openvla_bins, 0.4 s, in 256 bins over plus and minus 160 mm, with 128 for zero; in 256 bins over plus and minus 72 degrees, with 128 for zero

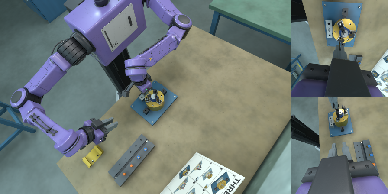R -145 114 758, 58 -22 79, 74 56 -38, 20. L -4 -22 822, 15 42 90, 62 66 -42, 3. Base. Camera 898, -15 -41 -90

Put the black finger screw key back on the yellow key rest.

128 128 128 128 128 128 55 128 127 124 127 126 124 1 128 128 128
